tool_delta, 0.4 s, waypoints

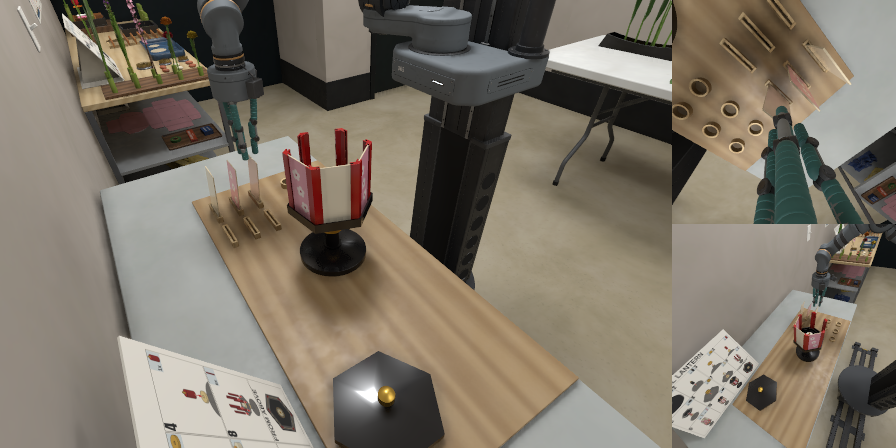R -235 434 827, -1 100 -1, -87 -1 -49, 26. Base. Camera 594, -2 63 77, 100 3 0

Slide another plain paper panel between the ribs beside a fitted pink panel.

R502494538494500496500 B500500500
